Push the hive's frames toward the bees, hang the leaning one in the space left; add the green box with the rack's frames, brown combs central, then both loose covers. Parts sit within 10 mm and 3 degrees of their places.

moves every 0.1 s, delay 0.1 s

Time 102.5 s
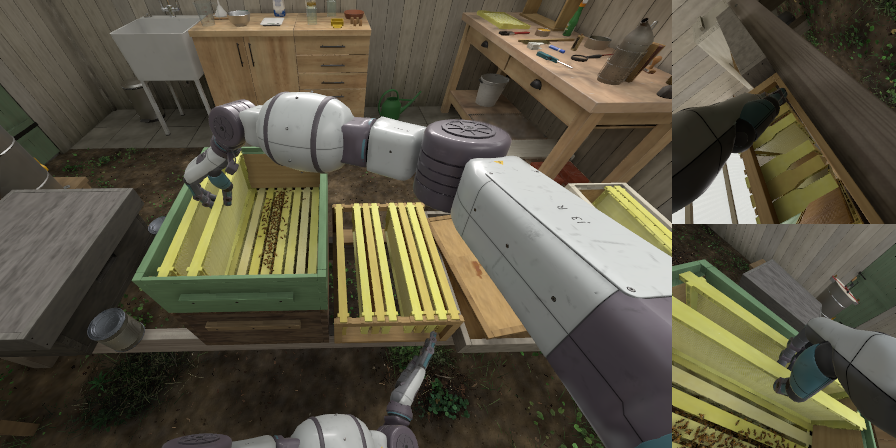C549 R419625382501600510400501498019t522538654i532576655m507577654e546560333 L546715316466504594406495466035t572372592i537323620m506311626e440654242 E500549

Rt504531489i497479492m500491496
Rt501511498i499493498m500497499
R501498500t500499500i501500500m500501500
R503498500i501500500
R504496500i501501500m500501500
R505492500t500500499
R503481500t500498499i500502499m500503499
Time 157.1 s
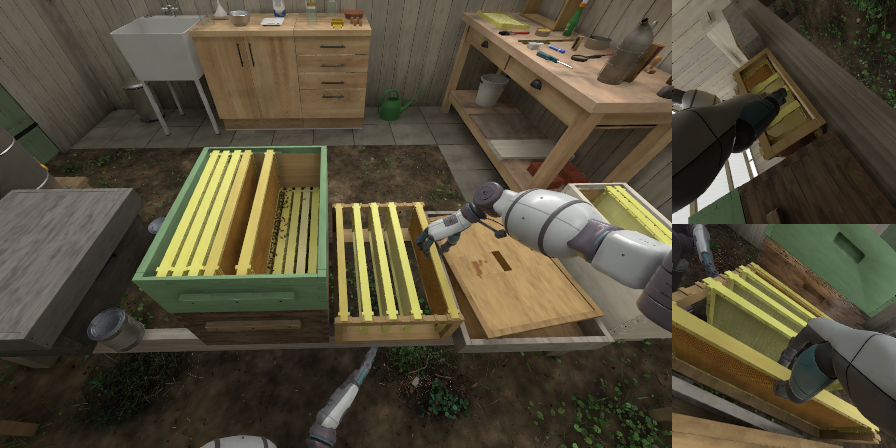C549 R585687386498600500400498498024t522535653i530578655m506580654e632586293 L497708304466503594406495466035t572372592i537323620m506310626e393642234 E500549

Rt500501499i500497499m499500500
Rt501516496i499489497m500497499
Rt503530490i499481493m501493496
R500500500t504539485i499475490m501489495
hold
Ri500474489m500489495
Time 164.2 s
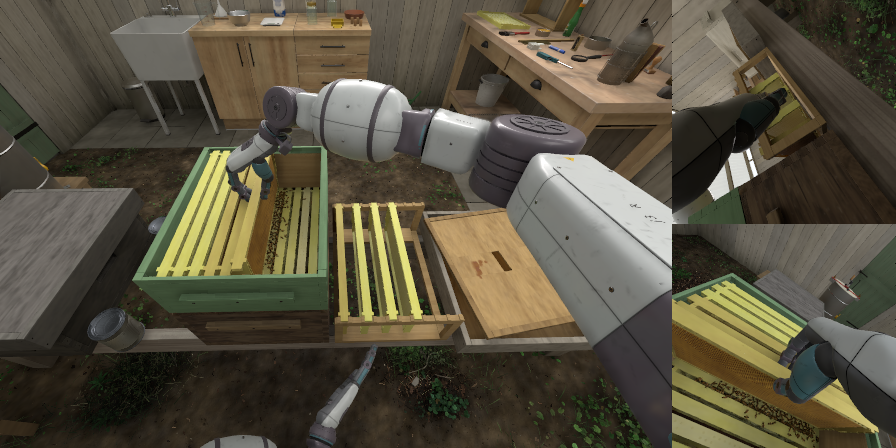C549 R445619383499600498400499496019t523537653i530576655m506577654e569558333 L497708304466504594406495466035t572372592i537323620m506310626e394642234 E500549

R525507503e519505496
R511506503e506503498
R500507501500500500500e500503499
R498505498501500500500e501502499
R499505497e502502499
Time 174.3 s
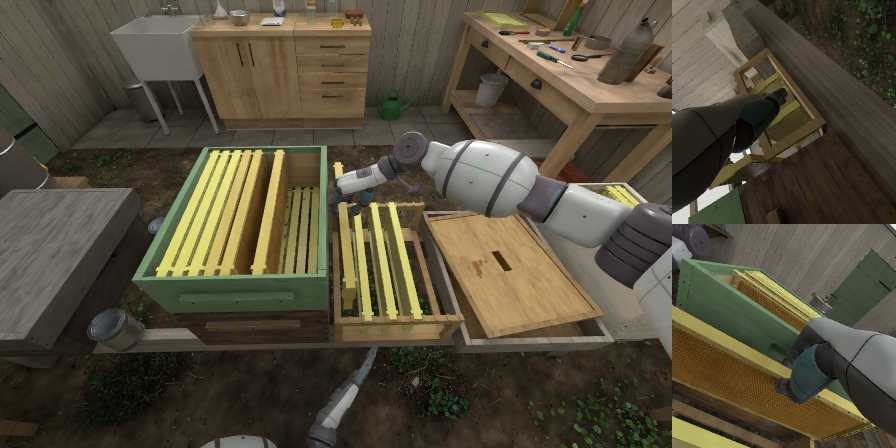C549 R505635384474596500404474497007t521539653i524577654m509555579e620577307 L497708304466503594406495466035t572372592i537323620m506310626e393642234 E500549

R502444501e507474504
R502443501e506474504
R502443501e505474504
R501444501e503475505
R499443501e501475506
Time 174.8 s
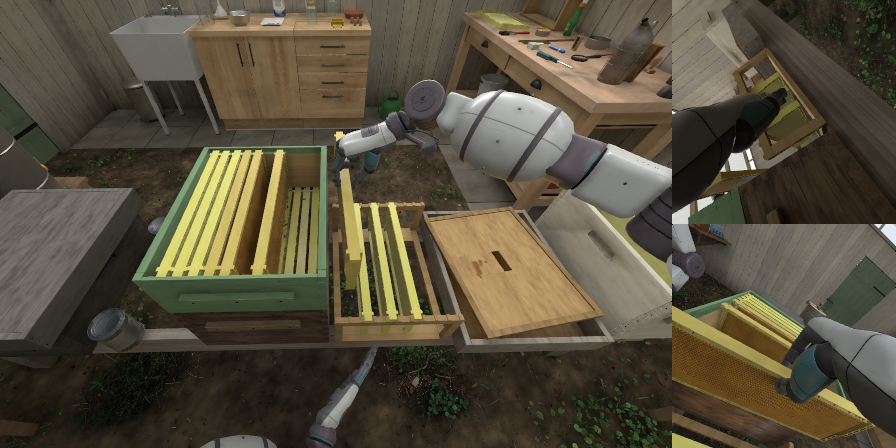C549 R506607384473596500404473497007t521539653i524577654m509555579e624564309 L497708304466503594406495466035t572372592i537323620m506310626e393642234 E500549

R491445501e495475509
R480450501e489477512
R466460501500501500500e479480518
R455474501e472486521
R449487501e468492521
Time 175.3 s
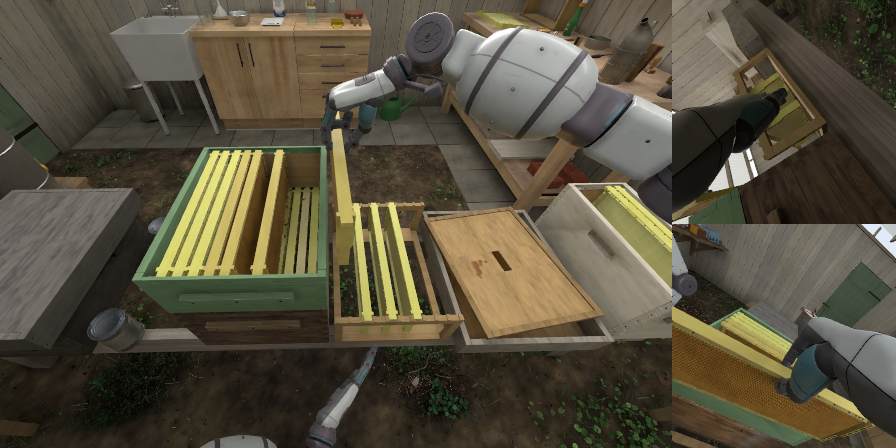C549 R499581385473596500404473498007t521539653i524577654m509555579e620552315 L497708304466503594406495466035t572372592i537323620m506310626e393642235 E500549

R448495501e466495520
R454501500e469498517
R462502499e474499513
R473501500e481500509
R481499500e487499506
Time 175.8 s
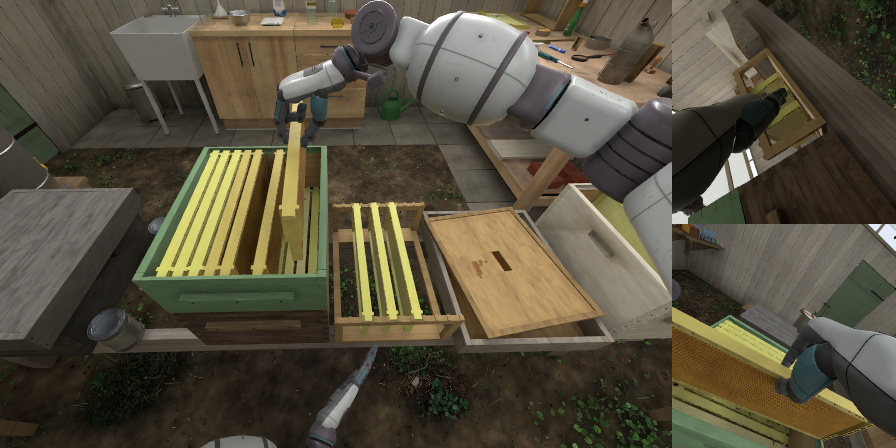C549 R475579385474597499403474498007t521539653i524577654m509555579e604549324 L497708304466504594406495466035t572372592i537323620m506310626e393642234 E500549

R490500500e493500503
Rt506535486i506467486m500501499e498500501
hold
hold
hold
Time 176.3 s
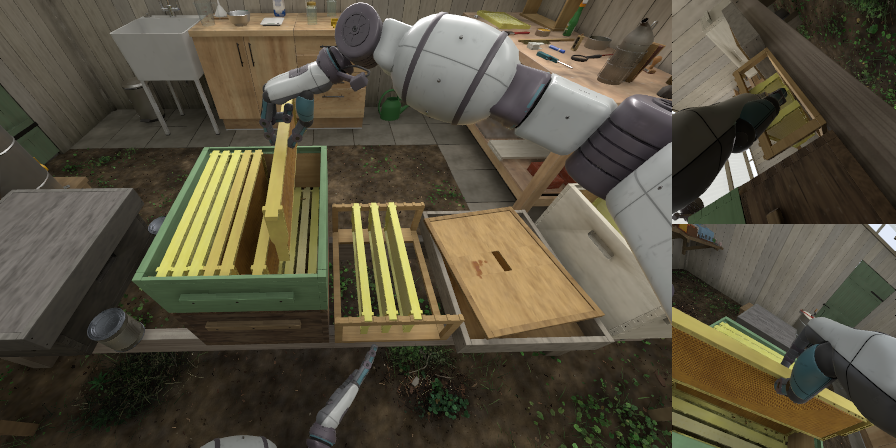C549 R470579385474596500404474498008t521539653i525577654m509556578e600549326 L497708304466504594406495466035t572372592i537323620m506310626e393642234 E500549

hold
R500503498499501499500
R499508497498502499500
R499512497498502498500
R499513498498502499500
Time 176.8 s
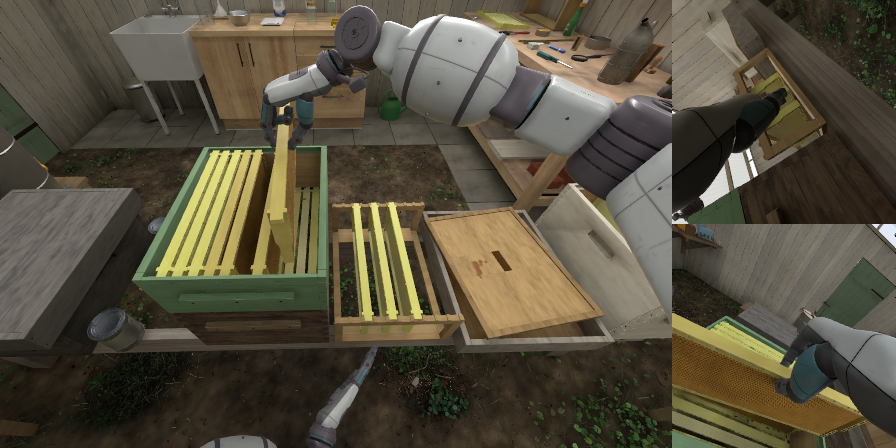C549 R469581384474597499403474500008t521539653i525577654m509556578e600550326 L497708304466503594406495466035t572372592i537323620m506310626e393642234 E500549

R499516499499501499500t507535485i505467485e499504500
R500519499e500507499
R500519500e500508499
R500517500e500508499
R500510500
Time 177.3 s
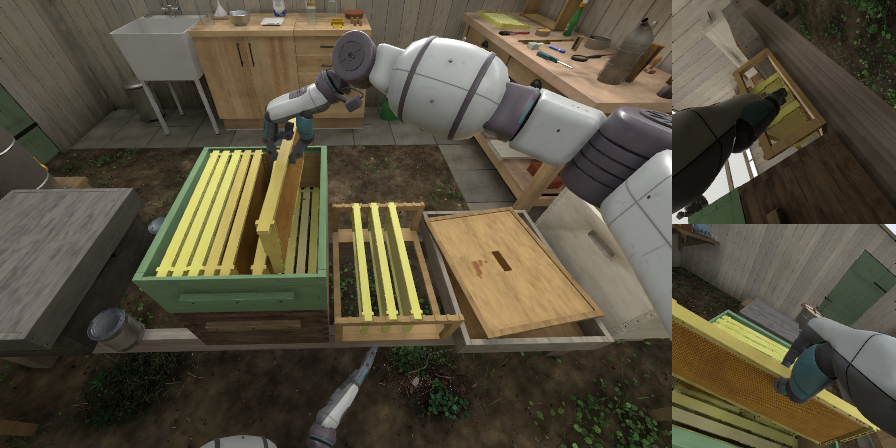C549 R469590384476597498403476502008t523539652i524577654m509556578e600553325 L497708304466504594406495466035t572372592i537323620m506310626e393642234 E500549

hold
hold
hold
R501498499
R500502500
R498508500
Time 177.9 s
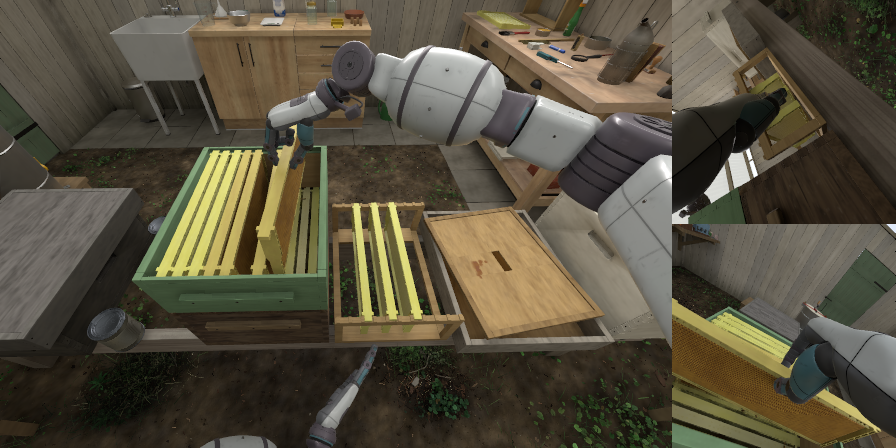C549 R469593384476597498403476502008t523539652i524577654m509556578e600554325 L497708304466503594406495466035t572372592i537323620m506310626e393642234 E500549

R496518501500499501500
R495525501500498501500
R493531501501498501500e491518500
R491534502501498501500e490518500
R488534501501498501500e487518501
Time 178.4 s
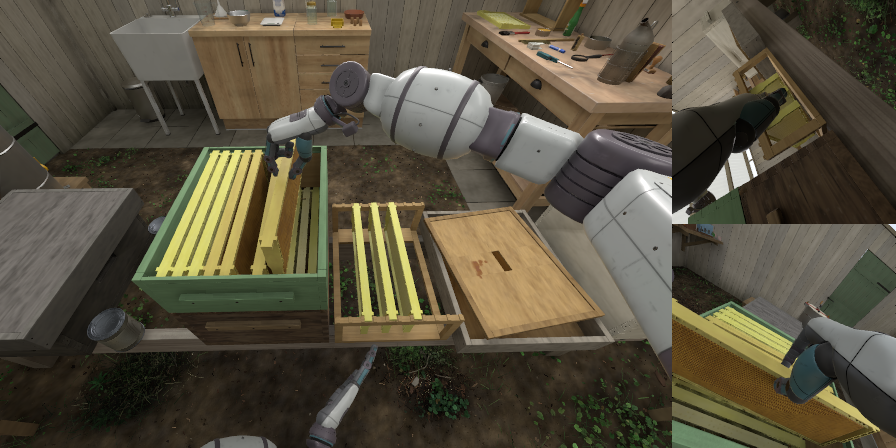C549 R467603384475597497403475500008t523539652i524577654m509556578e598561325 L497708304466504594406495466035t572372592i537323620m506310626e393642234 E500549

R485529499e485517502
R483520498e485511503
R485516498500500500500e487508503
R484513498e486506503
R482507499e485503504
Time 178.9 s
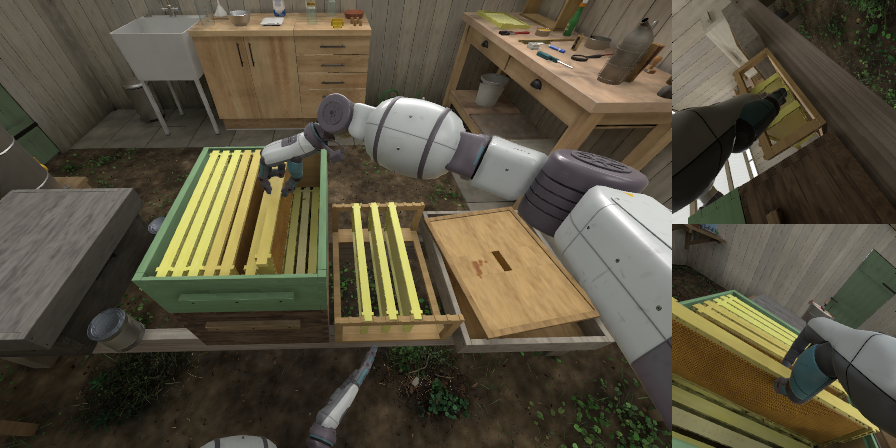C549 R460617384474597497403474498008t523539652i524577654m509556578e591568326 L497708304466504594406495466035t572372592i537323620m506310626e393642234 E500549

R484502500
R492501500
R502502500
R510505500
R511507501
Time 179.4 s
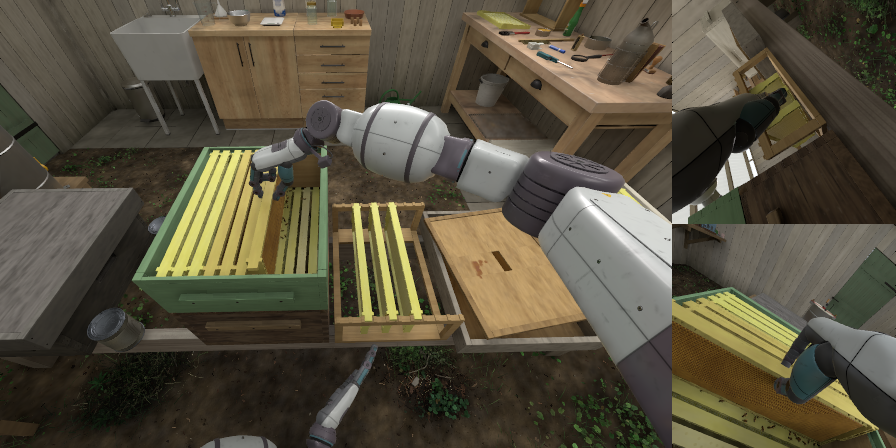C549 R454620384474597497403474497008t522539652i524577654m509556578e586570327 L497708304466504594406495466035t572372592i537323620m506310626e393642234 E500549

R507507503
R502506502
R500506499501500500500
R500505498502500500500
R501505498t504535486
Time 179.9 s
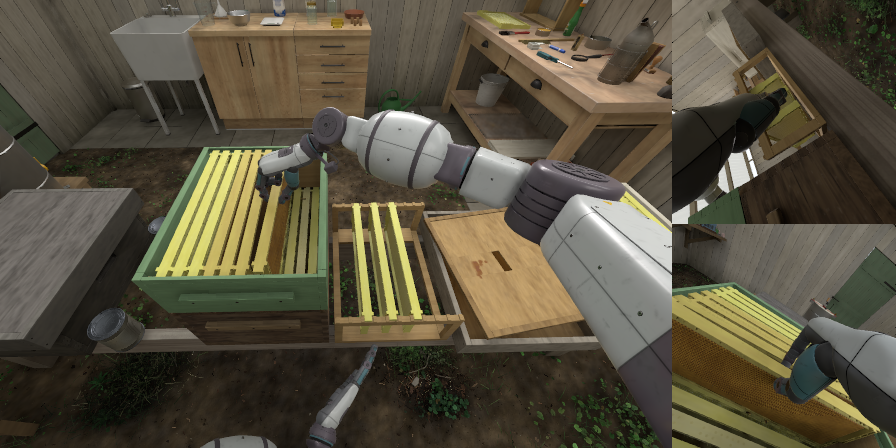C549 R457624385474597498403474497008t523539652i524577654m509556578e588573325 L497708304466504594406495466035t572372592i537323620m506310626e393642234 E500549

R501503500501500500500
R500501500
hold
hold
R500501500t502518494i503483494
R500500500t501500500i500499500
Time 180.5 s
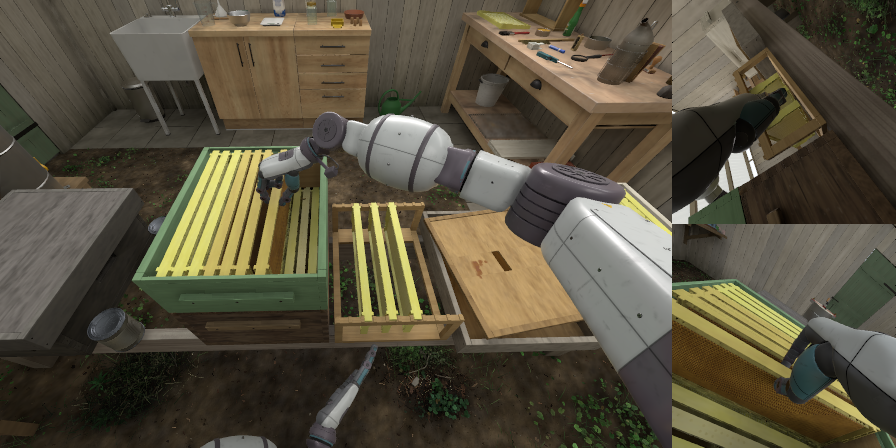C549 R457626385474597499403474497008t522539652i524577654m509556578e588573325 L497708304466503594406495466035t572372592i537323620m506310626e393642234 E500549

Rt500499500i500501500
R501499500
R502497500t500500499
R502492500i500500499e503492502
R501481500t500496500i499504500m500500501
R502471500t500492500i499509500m500499507
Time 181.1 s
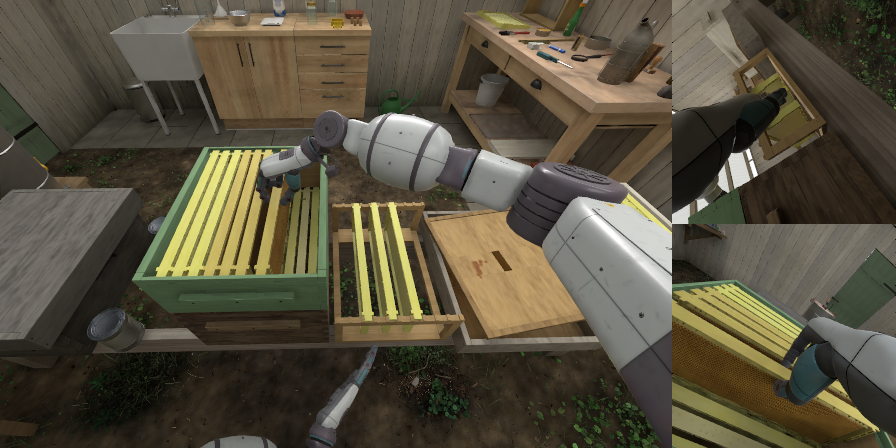C549 R458624385474597499403474497012t522535652i523580654m509556578e589572325 L497708304466504594406495466035t572372592i537323620m506310626e393642234 E500549

R513466500500500499500t500492501
R526468500500500498500t500496501i500503501m500500507e522479498
R541477500500500497500m500500507e531482492
R550490498499500497500i500499500m500500507e535489488
R554498499499500497500m500500503e537494484
